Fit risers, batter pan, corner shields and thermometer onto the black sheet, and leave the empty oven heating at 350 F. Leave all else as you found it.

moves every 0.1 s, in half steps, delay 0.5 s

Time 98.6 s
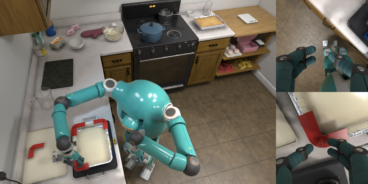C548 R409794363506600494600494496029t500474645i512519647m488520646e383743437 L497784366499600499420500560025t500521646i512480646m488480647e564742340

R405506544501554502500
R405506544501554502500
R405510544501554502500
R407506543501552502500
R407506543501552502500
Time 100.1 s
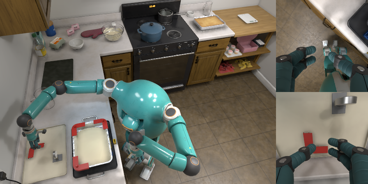C548 R341789394495600496520497402024t500479645i512520647m488520646e373739465 L497784367499600499420500560025t500521646i512480646m488480647e564742340

hold
R488522500t500504500i500496500m500497500
R478546499i500495500m500496500
R475568496501498502500t500504500m500496500
R477572497i500498500m500499500
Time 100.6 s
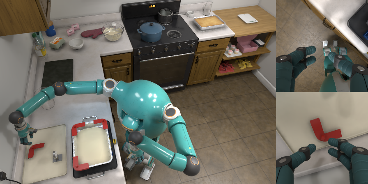C548 R329790400493600498495497400024t500479645i512520647m488520646e373740464 L497784366499600499420500560025t500521646i512480646m488480647e564742340

R487568501t500506498i500496499m500496499
R496556500500500500500t500502500i500498500m500499500
R500542500t500505498i500495498m500496499
R500532500t500498501i500501500m500500501
R500518500
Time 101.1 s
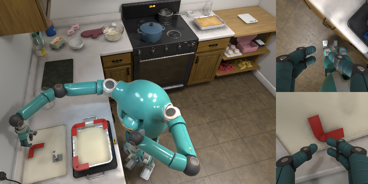C548 R326798400493600498496498400017t500483645i512516647m488517646e373744462 L497784366499600499420500560025t500521646i512480646m488480647e564742340

Rt500496502
hold
hold
R499500498t500504501i500496501m500494500
Rt500505500
